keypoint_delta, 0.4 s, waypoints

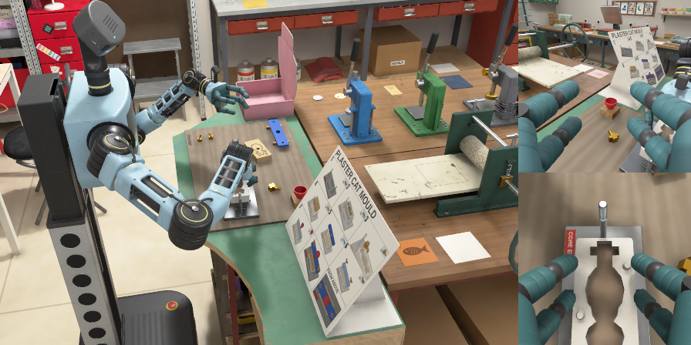R -91 973 1383, -7 79 61, 99 -1 13, 44, tips 19 -30 131, 19 30 131, -19 34 131, -19 -34 132. L -86 806 1572, 71 7 -70, -70 -3 -71, 42, tips 19 29 131, 19 -29 131, -19 -29 131, -19 29 131. Base. Camera 1903, -1 57 82, 100 2 0

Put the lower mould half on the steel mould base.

R500518499495500500504501501t500500500i500500500m500458484r500542485 L500500500503500503497500497t500500499i500500500m500500500r500500500 B500500500
